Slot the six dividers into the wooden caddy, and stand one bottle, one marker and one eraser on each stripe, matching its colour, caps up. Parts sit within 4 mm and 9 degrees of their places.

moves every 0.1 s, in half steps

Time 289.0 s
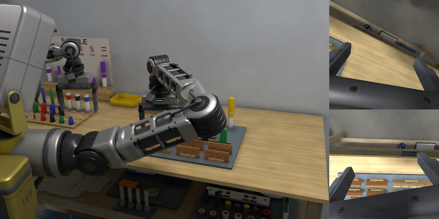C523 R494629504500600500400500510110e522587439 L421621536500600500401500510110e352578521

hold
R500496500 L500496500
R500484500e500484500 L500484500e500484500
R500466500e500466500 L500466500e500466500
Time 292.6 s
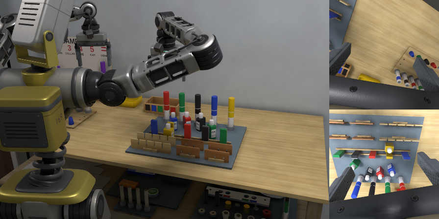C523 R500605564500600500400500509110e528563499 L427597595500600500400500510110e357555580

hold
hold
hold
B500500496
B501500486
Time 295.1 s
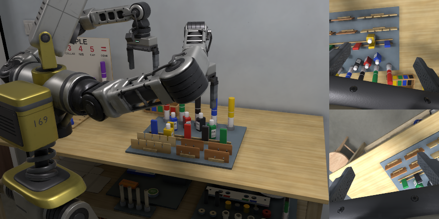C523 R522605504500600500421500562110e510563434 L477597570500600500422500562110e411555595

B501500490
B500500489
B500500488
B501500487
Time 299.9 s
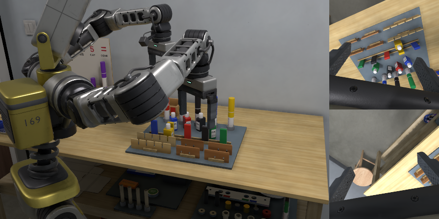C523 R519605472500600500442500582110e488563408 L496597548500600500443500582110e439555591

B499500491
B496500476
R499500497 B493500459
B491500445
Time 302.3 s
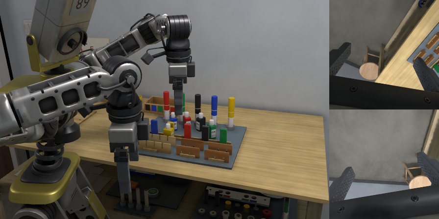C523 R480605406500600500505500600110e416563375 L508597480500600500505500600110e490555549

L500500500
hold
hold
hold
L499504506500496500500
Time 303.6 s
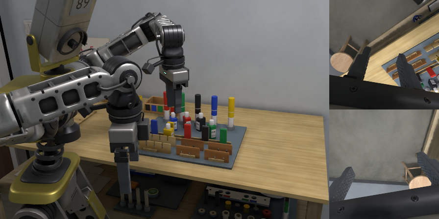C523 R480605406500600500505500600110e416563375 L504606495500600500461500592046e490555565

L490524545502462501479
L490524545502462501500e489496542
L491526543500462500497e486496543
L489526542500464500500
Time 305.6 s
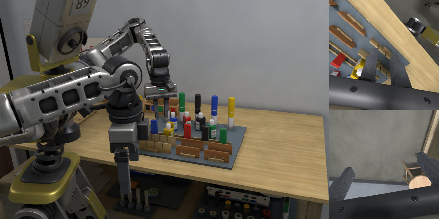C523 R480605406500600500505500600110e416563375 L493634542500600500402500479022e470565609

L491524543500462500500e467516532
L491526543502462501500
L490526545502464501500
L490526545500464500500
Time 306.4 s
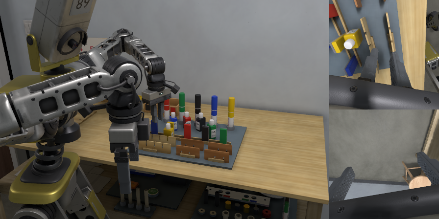C523 R480605406500600500505500600110e416563375 L489646562500600500432500427022e454578623

L491526543500464500500e453540524
L490530541502464501500
L491532539502464501500
L493528531501468498500
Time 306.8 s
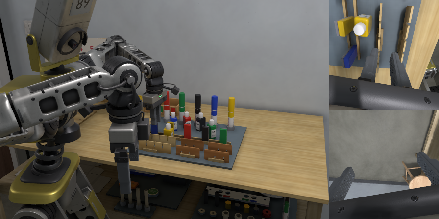C523 R480605406500600500505500600110e416563375 L486652571499600500454500411022e444586627

L495526525501474498500
L496520514500482500500
L499512506500490500500
L500506500500496500500
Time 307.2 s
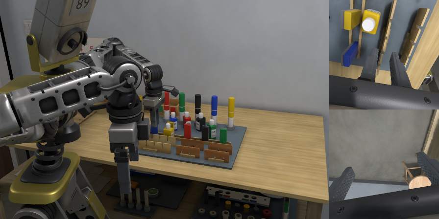C523 R480605406500600500505500600110e416563375 L486656574500600500464500407022e440588628

hold
hold
hold
L500508500
L500518500
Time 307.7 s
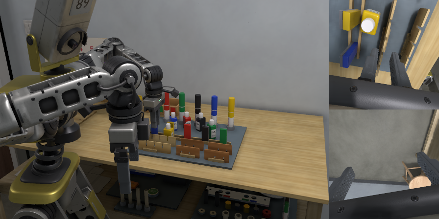C523 R480605406500600500505500600110e416563375 L486657573500600500464500407022e441588628

L500526500
L500532500
L500536500
L500536500
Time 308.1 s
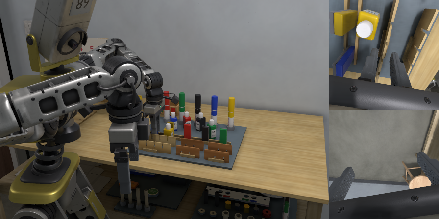C523 R480605406500600500505500600110e416563375 L486664573500600500464500407022e443589628

L500532500e509510501
L500526500e507510500
L500518500e507506500
L500512500e507502500
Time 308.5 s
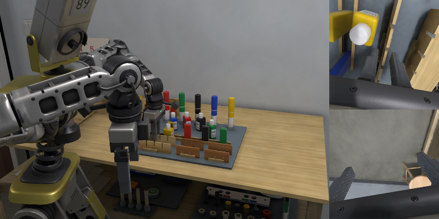C523 R480605406500600500505500600110e416563375 L486669573500600500464500407022e444590627

L500508500e504502500
L500504500e502502501
Le500502500
hold
L500500500500498500478
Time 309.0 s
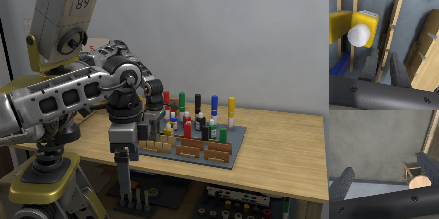C523 R480605406500600500505500600110e416563375 L486670573500600500464500407022e445591627

L500500500
hold
hold
hold
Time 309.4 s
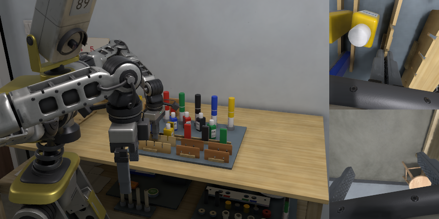C523 R480605406500600500505500600110e416563375 L486670573500600500465500406003e445591627

hold
L500486500
L500468500
L500442500
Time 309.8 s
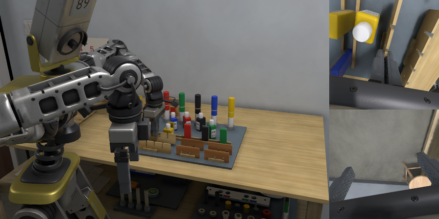C523 R480605406500600500505500600110e416563375 L486665573500600500465500406003e443590628

L500420504
L501406522
L503404541
L506414564
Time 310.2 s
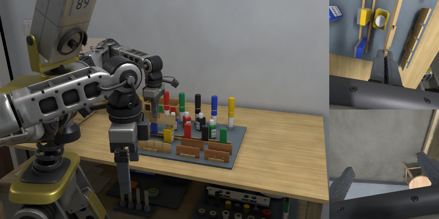C523 R480605406500600500505500600110e416563375 L486646579501600500465500406003e435590629

L507428583502502501500
L508442596
L509454603
L509466607500500500500
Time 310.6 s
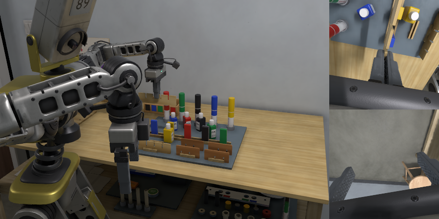C523 R480605406500600500505500600110e416563375 L488634600500600500464500407003e425593630

L509472610
L509478610e485512498
L508484612e494510499
L510490613
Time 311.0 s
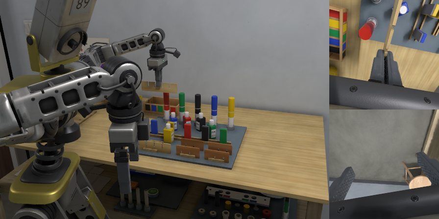C523 R480605406500600500505500600110e416563375 L490629624500600499464499407003e421596630

L509496615
L510504613
L513514612
L512530609
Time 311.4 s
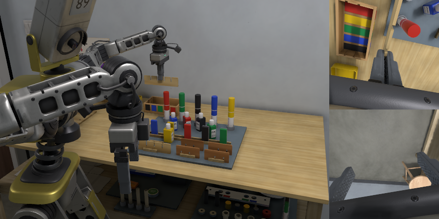C523 R480605406500600500505500600110e416563375 L492631647500600499464499407003e423594630

L509546603503502499500
L507568586
L506584569
L506586545
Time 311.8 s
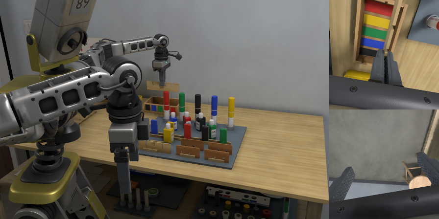C523 R480605406500600500505500600110e416563375 L493645664500600499464499407003e429591630

L504576525
L503556511
L501534503
L500516500
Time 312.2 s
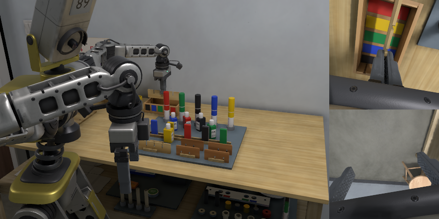C523 R480605406500600500505500600110e416563375 L493655666500600500463500407003e432591630

hold
hold
hold
L500506500
L500512500
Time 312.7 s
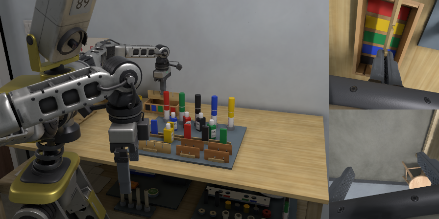C523 R480605406500600500505500600110e416563375 L493657666500600500464500407003e432591630

L500514500
L500512500
L500512500
L501512498
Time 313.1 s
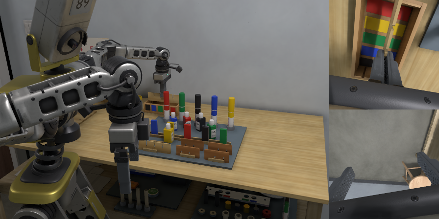C523 R480605406500600500505500600110e416563375 L493660666500600500464500407003e432591630

L500516500
L500522500502500501500
L500524500
L500524500
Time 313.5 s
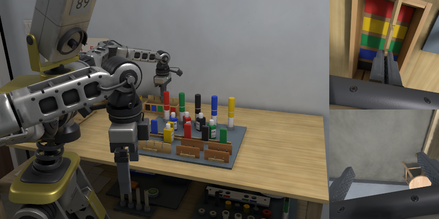C523 R480605406500600500505500600110e416563375 L493664666500600501464500407003e433592630

L500524500
L500522500
L500518500
L500512500
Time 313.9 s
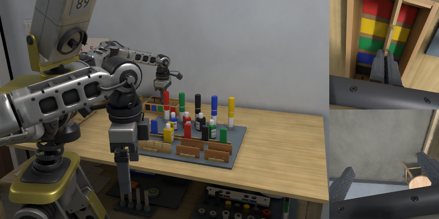C523 R480605406500600500505500600110e416563375 L493669666500600501464500407003e435592629

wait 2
L500500500
hold
L500500500500500500510
hold
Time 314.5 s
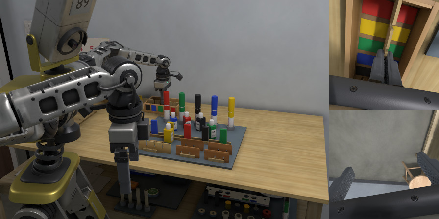C523 R480605406500600500505500600110e416563375 L493669666500600501464500407003e435592629

hold
hold
hold
hold
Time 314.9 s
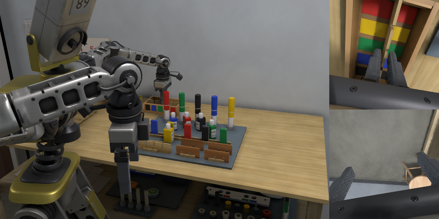C523 R480605406500600500505500600110e416563375 L493669666500600501464500407013e435592629

hold
hold
hold
hold
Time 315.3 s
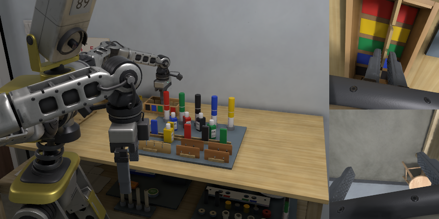C523 R480605406500600500505500600110e416563375 L493669666500600501464500407013e435592629

hold
hold
L500488500
L500472500
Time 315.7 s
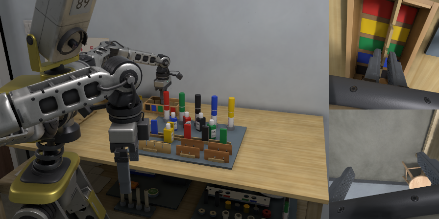C523 R480605406500600500505500600110e416563375 L493667666500600501463500407013e435592629

L499450497
L499432495500500500505
L497416482
L496410463499500502508
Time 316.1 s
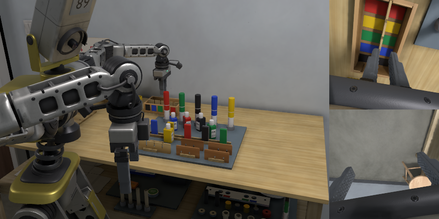C523 R480605406500600500505500600110e416563375 L493652663500600501464501407022e430591630

L494416443
L491430425
L488448410
L489464401
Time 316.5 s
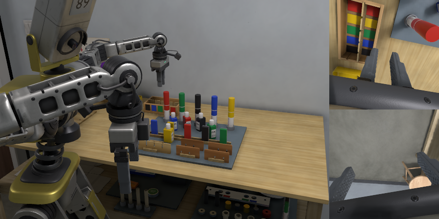C523 R480605406500600500505500600110e416563375 L491638647500600501464501407022e422592630

L489480393e474514496
L488492391497498501500
L489502389
L486508390
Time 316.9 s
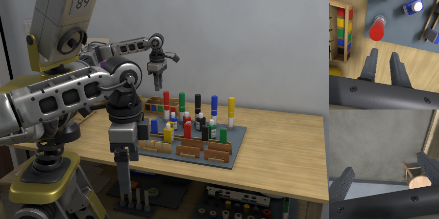C523 R480605406500600500505500600110e416563375 L488636624500600501464501407022e418594630

L486512390
L488516391
L489518389
L486520390
